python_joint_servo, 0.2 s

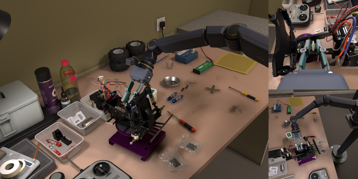R joints 19 82 59 51 -10 65 88, 670 189 175, -9 75 -65, 99 12 0, 19. Camera 53 673 738, 64 -54 -55, -67 -74 -7
arm.servo_j([0.334, 1.429, 1.034, 0.888, -0.182, 1.133, 1.531])
arm.gripper.move(0.019)

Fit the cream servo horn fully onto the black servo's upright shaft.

arm.servo_j([0.335, 1.414, 1.035, 0.889, -0.176, 1.143, 1.538])
arm.gripper.move(0.018)
